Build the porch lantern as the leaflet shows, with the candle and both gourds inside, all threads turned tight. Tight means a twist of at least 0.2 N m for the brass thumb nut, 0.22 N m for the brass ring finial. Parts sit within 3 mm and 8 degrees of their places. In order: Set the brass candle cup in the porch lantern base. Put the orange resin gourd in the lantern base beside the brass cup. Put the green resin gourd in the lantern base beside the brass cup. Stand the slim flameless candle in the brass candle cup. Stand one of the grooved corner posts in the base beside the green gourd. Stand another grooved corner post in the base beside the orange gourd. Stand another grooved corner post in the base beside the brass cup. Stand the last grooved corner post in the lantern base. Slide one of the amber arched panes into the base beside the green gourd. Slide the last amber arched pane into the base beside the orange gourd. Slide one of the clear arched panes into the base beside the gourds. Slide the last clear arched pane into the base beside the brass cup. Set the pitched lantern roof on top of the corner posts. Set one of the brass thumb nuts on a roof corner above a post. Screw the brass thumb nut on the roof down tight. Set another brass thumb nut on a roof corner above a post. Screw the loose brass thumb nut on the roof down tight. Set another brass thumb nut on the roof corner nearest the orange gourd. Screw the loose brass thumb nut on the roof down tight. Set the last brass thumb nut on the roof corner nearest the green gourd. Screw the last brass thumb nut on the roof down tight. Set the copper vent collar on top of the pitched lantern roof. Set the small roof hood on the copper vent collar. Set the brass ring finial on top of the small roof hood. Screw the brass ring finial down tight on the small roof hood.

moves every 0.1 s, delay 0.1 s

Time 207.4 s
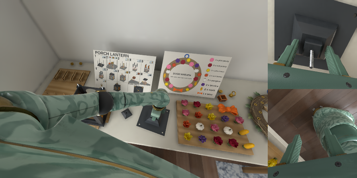C555 R582653216500600500448500414048e632555186 L535679318500600500535500594056e471598296 E524555

L499500500500500500463
hold
hold
hold
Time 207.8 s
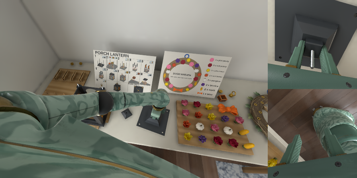C555 R582653216500600500448500414048e632555186 L535679318500600500535500594031e471598296 E524555

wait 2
L499493500
L497485500
L490475502
L479468503500499500500
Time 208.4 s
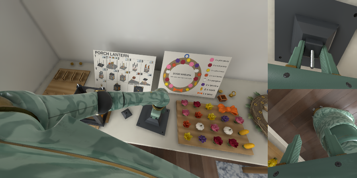C555 R582653216500600500448500414048e632554186 L535677317500600500535500594032e469598297 E524555

L470464504499498500500
L463462504499498500500
L460462505499498500500
L460462505500498500500
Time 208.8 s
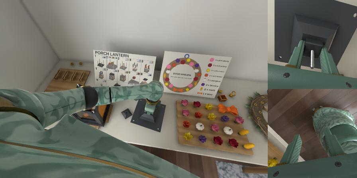C555 R582653216500600500448500414048e632554186 L523662319500600500533500594032e453598302 E524555

L460461505500497500500
L460461504
L460461505499498501500
L460461505499497501500
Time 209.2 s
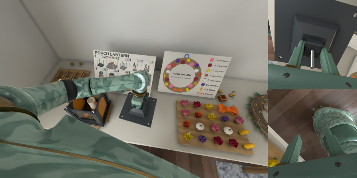C555 R582653216500600500448500414048e632554186 L507646321501600500530499595032e435592307 E524555

L460462505
L459463505500498500500
L459468505500498500500
L461474505500497500500
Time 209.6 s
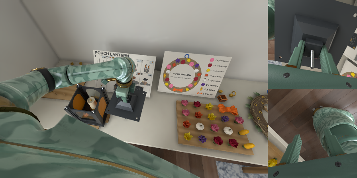C555 R582653216500600500448500414048e632554186 L490631322501600500527500596032e418581311 E524555

L469483504
L476491503
L479497503500499500500
L478498503500498500500
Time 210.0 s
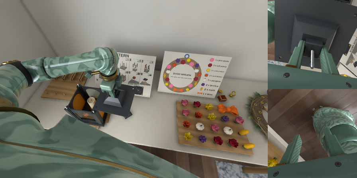C555 R582653216500600500448500414048e632554186 L477624324501600500524500597032e406573309 E524555

L473498503
L470499503500498501500
L475499503
L481499502500499500500
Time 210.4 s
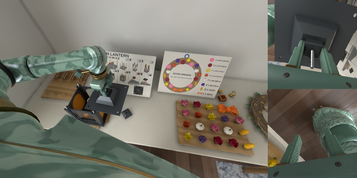C555 R582653216500600500448500414048e632554186 L468623325501600500522500597032e396567304 E524555

L478498502500499500500
L472499503500498500500
L470498504
L472499503500498500500
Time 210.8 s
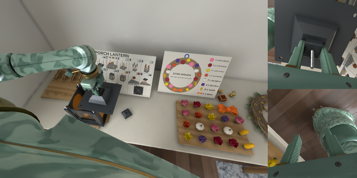C555 R582653216500600500448500414048e632554186 L456623326501600500520500598032e389561300 E524555

L477499502
L480499502
L475499503500499501500
L469500503500498500500
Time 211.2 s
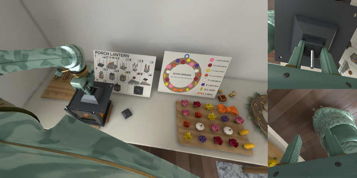C555 R582653216500600500448500414048e632554186 L446624328501600499518500598032e383553295 E524555

L472501503500498500500
L480501502
L490500501
hold
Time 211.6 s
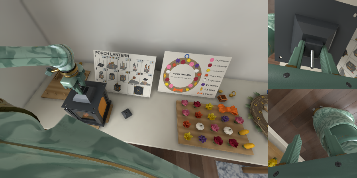C555 R582653216500600500448500414048e632555186 L436624329501600499516501599032e380544291 E524555

hold
hold
hold
L500499499
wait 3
L500500499
L500502499501499500500
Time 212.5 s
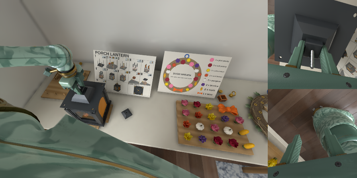C555 R582653216500600500448500414048e632555186 L435625329501600499516501599032e379543291 E524555

L499503498
L499504498
L499504498
L499504499
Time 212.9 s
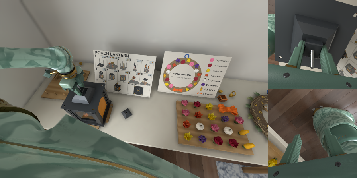C555 R582653216500600500448500414048e632555186 L434626329501600500515500599032e379543291 E524555

L499504500
L500505500
L500505499
L500504499
